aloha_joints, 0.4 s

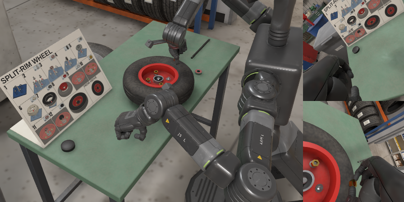R joints 127 7 -116 102 -71 103 -39, 390 -75 145, -22 -11 -97, 44 -90 0, 5, tips 17 32 107, 18 60 108, 7 44 67, -10 41 60, -21 41 54. L joints 101 100 -79 126 82 -71 28, 372 422 169, 1 0 -100, -100 0 -1, 9, tips 18 -30 106, 18 -65 108, 6 -43 74, -10 -40 66, -22 -39 59. Torso joints 249. Base. Camera 42 1039 940, 29 -69 -66, -92 -39 0
[1.765, 1.738, -1.384, 2.193, 1.434, -1.244, 0.485, 0.10, 0.018, -0.030, 0.106, 0.018, -0.065, 0.108, 0.006, -0.043, 0.074, -0.010, -0.040, 0.066, -0.022, -0.039, 0.059, 2.217, 0.114, -2.020, 1.783, -1.237, 1.797, -0.672, 0.05, 0.017, 0.032, 0.107, 0.018, 0.060, 0.108, 0.007, 0.044, 0.067, -0.010, 0.041, 0.060, -0.021, 0.041, 0.054, 0.249, 0.000, 0.000, 0.000]

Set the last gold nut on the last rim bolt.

[1.765, 1.737, -1.384, 2.193, 1.434, -1.245, 0.486, 0.10, 0.018, -0.030, 0.106, 0.018, -0.064, 0.108, 0.006, -0.043, 0.074, -0.010, -0.040, 0.066, -0.022, -0.039, 0.059, 2.125, 0.018, -2.036, 1.703, -1.374, 1.733, -0.779, 0.00, 0.018, 0.035, 0.105, 0.019, 0.055, 0.106, 0.007, 0.044, 0.067, -0.010, 0.041, 0.059, -0.022, 0.041, 0.053, 0.249, 0.000, 0.000, 0.000]
